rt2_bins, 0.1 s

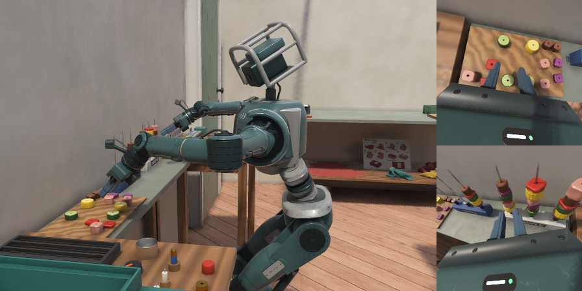R 528 -281 950, 79 35 -50, 41 -91 -1, 16. L 506 357 883, 68 -6 -73, -8 -100 1, 38. Base. Camera -26 1418 1264, 17 -96 -21, -99 -17 0

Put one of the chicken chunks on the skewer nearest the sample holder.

0 128 128 128 128 128 128 217 127 144 120 128 128 127 168 128 128 128
